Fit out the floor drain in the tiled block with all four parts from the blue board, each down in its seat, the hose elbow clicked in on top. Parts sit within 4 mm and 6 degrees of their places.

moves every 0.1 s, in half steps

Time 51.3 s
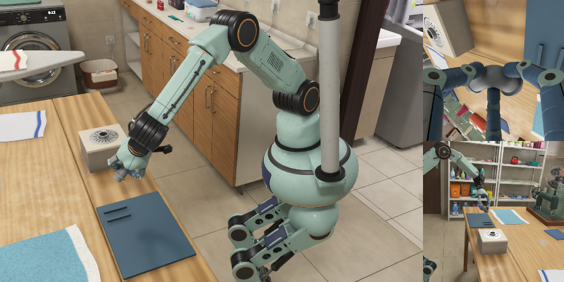C531 R442670498463575555477550416029t500479645i518512645m479512646e518577515

R448480574529478492500
R450480572531480491500
R450480574531480491500
R450480574529480492500
R450480574529478492500
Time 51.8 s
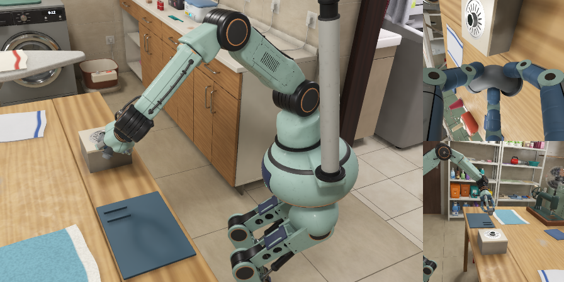C531 R430665517459563566496571429029t500479645i518512645m479512646e513578521

R454486573529478492500
R458490575531480491500
R464494574531480491500
R470498573529480492500
R474500574529480490500
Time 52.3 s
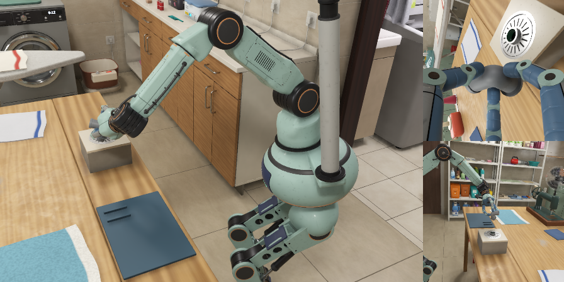C531 R418662540449546573517588455029t500479645i518512645m479512646e509579527

R476504574529480490500
R478508574529478492500
R480510572529478492500
R483512565529480492500t499524487i472481480m532478474
R486516555525482492500t499525486i471480479m533478473
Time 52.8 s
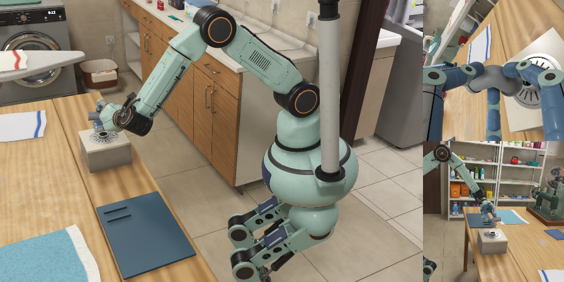C531 R412664560439531573531594486029t500478645i518512645m479512646e505580535

R491520534519486493500t499524487i472481480m532478474
R498522514514492496500t499519491i478485486m526482481
R500514502t499518492i479485487m526482482
R500504500502498500500t499518492
R500500500t499519491
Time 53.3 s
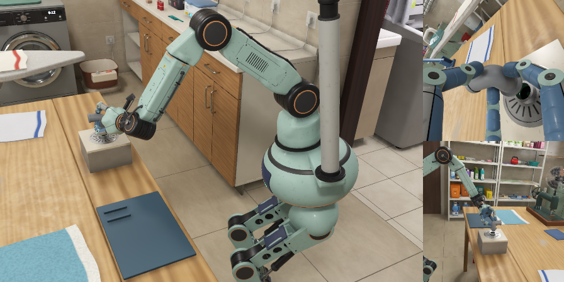C531 R411667563435527572534594496029t500478646i518511645m479511646e503583536

hold
hold
R500506498499500496500
R500512498501500492500
R500514498503500492500
R500516498501500494500
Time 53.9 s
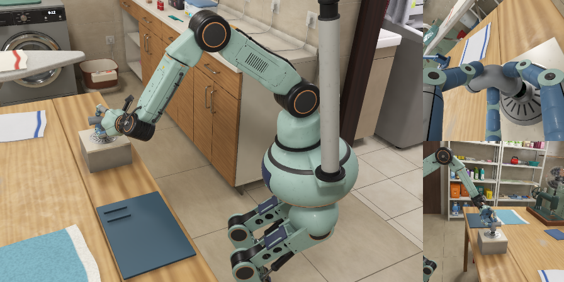C531 R411669563437529572538592497029t500478646i518511645m479511646e502584536

R500516498
R500516500
R500516500t499520491i480485488
R500516500
R500516500
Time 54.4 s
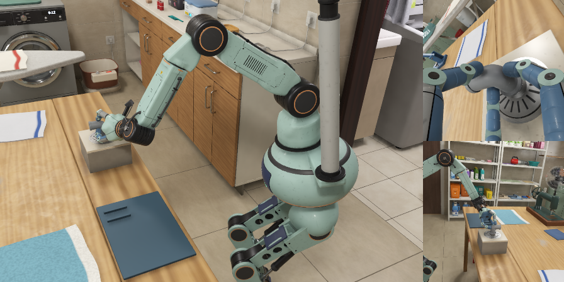C531 R411674562437530572539592496029t500477646i519511645m479511646e500587536

R500514500
R500518500t499524488i476485485m528481479
R500522500t499528485i473484482m531481475
Rt499531483i470484479m534480472
Rt500532482i467484476m534484475
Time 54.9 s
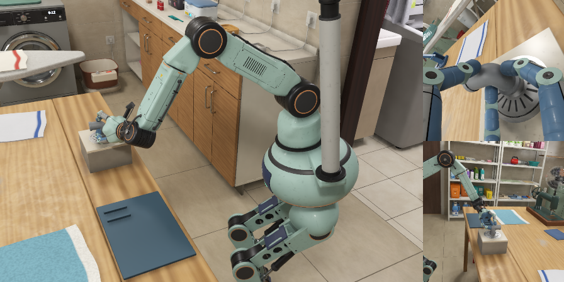C531 R411675562437528572538593497029t500474646i518507644m480508645e499588535

R498516502
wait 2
R498508500
R498502500t500525488i474488483m527487483
Rt500508497i491495495m510495495
R498504500t500498501i501499500m499500500
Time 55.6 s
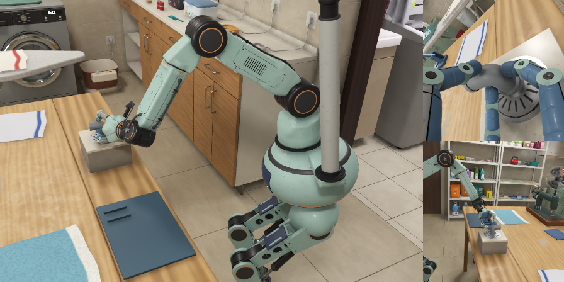C531 R411675562437529572539592496029t500475646i518509645m479509646e500587535

Rt500496501i503500500m497501500
Rt500495500i504501500m496502500
Rt500492500i509507501m492507501
Rt500492500i509508502
Rt500496500
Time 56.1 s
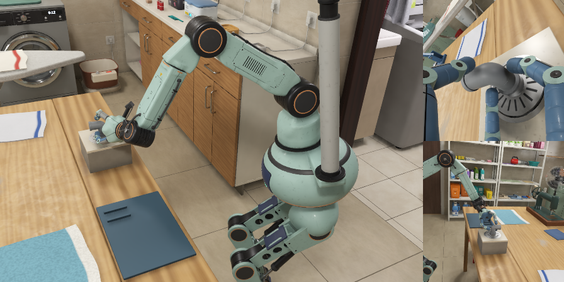C531 R411675562437530572539592496048t500465646i527514646m472514646e500588535

R502498500t500501500i503503501m498503500
R509494491
R519490479
R528482468
R535474463
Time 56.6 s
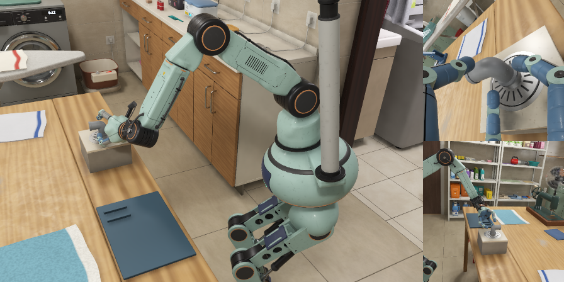C531 R415673558437530572539592496052t500466646i529516647m471517646e502585533

R536454458
R536436456
R534430459
R531434463
R523450475
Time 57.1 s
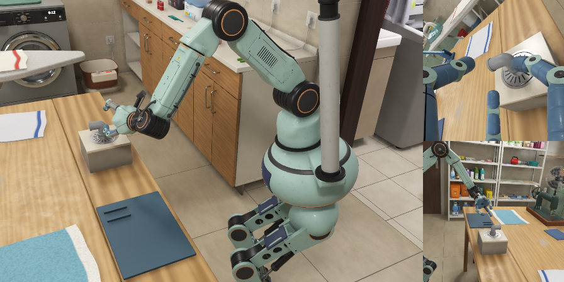C531 R425657547437530571539592496052t500466646i529516647m471517646e513573531

R514468484
R505484491
hold
R500500500
hold
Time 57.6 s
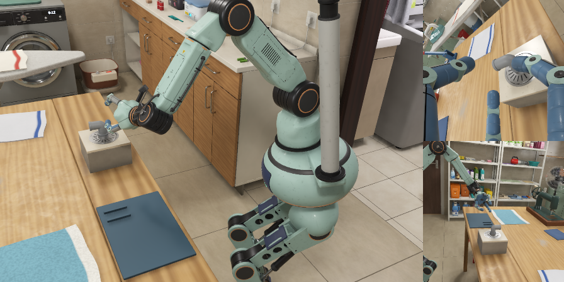C531 R427653544437530572540592496052t500466646i529516647m471517646e516571531

hold
hold
hold
hold
hold
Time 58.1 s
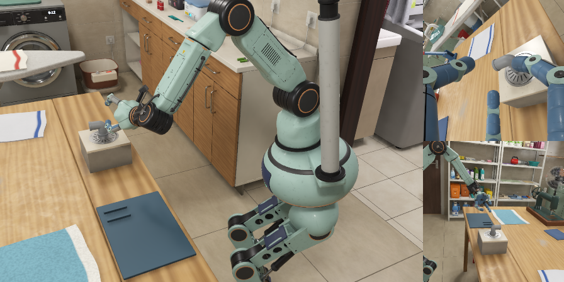C531 R427653544437530572540592496052t500466646i529516647m471517646e516571531

done
